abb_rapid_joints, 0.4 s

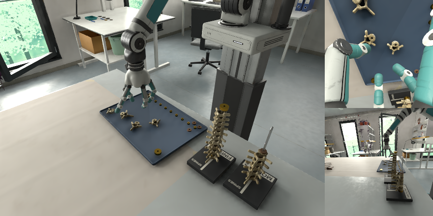R joints -6 48 89 0 43 -116, 650 60 140, -1 0 -100, -52 86 0, 56, tips 0 -36 147, 112 -37 130, 21 29 147, -21 29 147, -111 -36 131. Torso joints 887. Base. Camera 974 721 626, -45 -68 -59, -83 56 -2
MoveAbsJ [-5.6,47.6,89.4,0.2,43.2,-115.7], vmax, fine, tool0;
g_MoveTo 56.2;
Set_thumb [0.0,-36.4,146.6];
Set_index [112.3,-36.6,129.6];
Set_middle [21.3,29.1,146.7];
Set_ring [-21.4,28.8,146.8];
Set_little [-111.5,-35.9,130.6];
Set_torso [886.7];
Set_base [0.0,0.0,0.0];

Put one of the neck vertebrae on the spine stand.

MoveAbsJ [1.6,55.8,82.1,-0.1,42.0,-131.4], vmax, fine, tool0;
g_MoveTo 56.6;
Set_thumb [0.0,-36.6,146.5];
Set_index [112.8,-36.4,129.1];
Set_middle [21.5,29.2,147.2];
Set_ring [-21.7,29.1,146.9];
Set_little [-113.5,-37.0,128.5];
Set_base [0.0,0.2,0.0];
